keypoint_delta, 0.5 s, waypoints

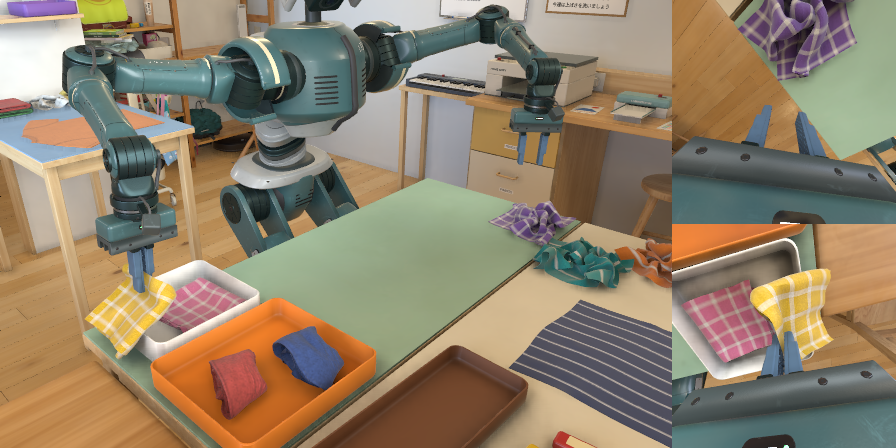R -316 471 788, -5 100 -5, -69 -7 -72, 4. L 467 447 1313, -1 100 0, -100 -1 7, 35. Base. Camera 565, 0 42 91, 100 1 0

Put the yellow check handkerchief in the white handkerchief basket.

R538531540481500482488497488 L500500500 B500500500
